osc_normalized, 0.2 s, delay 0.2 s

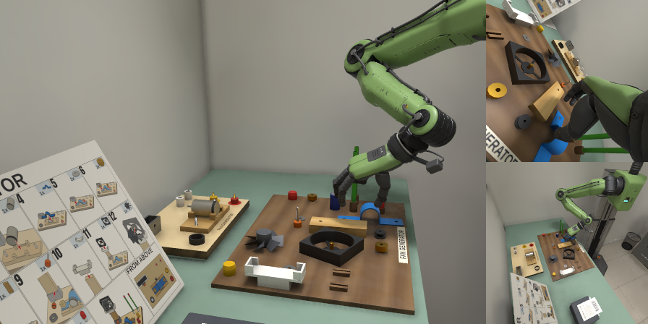R 140 -425 74, -32 -22 -92, 38 -92 9, 61, tips 15 9 125, 24 85 126, 6 85 125, -10 40 66. Base. Camera 1079 -195 428, -84 -47 -27, -48 88 -3

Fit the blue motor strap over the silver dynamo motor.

[-0.011, 0.010, 0.000, 0.009, 0.009, -0.015, -0.26, 0.000, 0.000, 0.000, 0.000, 0.000, 0.000, 0.000, 0.000, 0.000, 0.000, 0.000, 0.000, 0.000, 0.000, 0.000]
